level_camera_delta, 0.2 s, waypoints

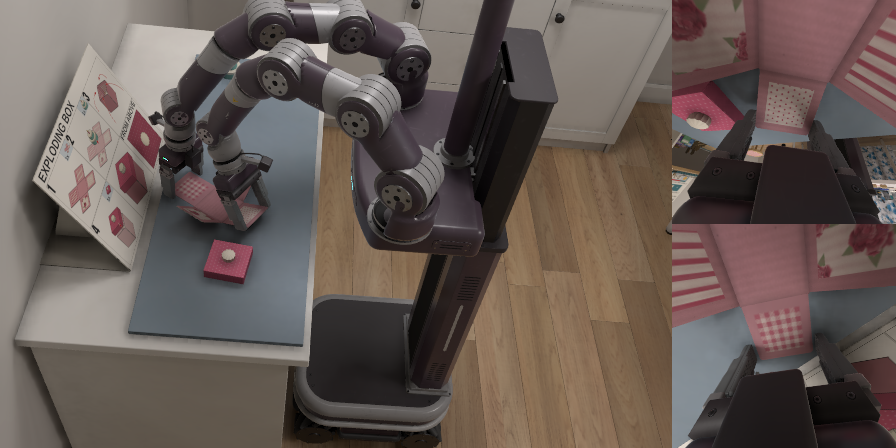R -236 1291 1208, -1 100 0, -55 0 -83, 85. L -69 1265 1098, 36 90 -23, 55 0 84, 77. Base. Camera 1315, 7 76 65, 100 -9 0

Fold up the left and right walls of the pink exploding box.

R500502500500500500500 L500498501496500496497 B500500500
